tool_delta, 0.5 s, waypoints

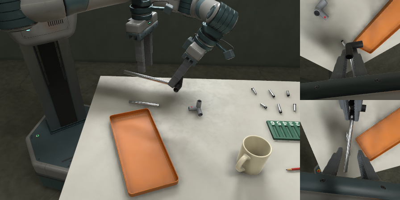R -16 480 732, 5 100 -9, -44 -6 -90, 44. L 82 521 691, -47 88 2, -42 -21 -89, 17. Camera 665, 0 66 75, 100 0 0

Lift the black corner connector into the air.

R500499524501500500500 L497506502499499502483
